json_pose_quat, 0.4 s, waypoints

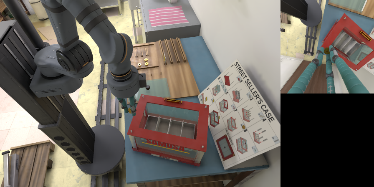R 377 -241 292, 0 2 -100, 55 83 1, 22. Base. Camera 439 -643 875, -3 63 -77, 99 -9 -10
{"arm": {"position": [0.377, -0.241, 0.292], "rotation": [0.003, -0.290, -0.957, -0.007], "gripper": 0.022}, "base": [0.000, 0.000, 0.000]}

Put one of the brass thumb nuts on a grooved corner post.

{"arm": {"position": [0.362, -0.278, 0.248], "rotation": [0.003, -0.298, -0.955, -0.001], "gripper": 0.000}}
